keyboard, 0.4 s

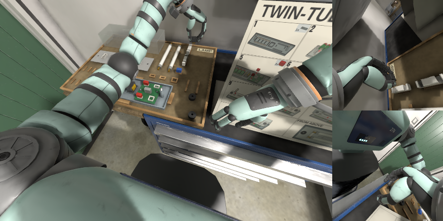R 139 261 101, 0 100 1, -100 0 -3, 37, tips 13 15 104, 20 64 106, 5 64 105. L 105 262 490, 0 100 6, -99 1 -10, 14, tips 13 -26 104, 20 -52 105, 5 -52 105. Base. Head 18 52. Camera 1320, -5 87 49, 100 5 0

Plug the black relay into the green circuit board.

R> a1 w1 x1 L> a1 r1 w1 x14
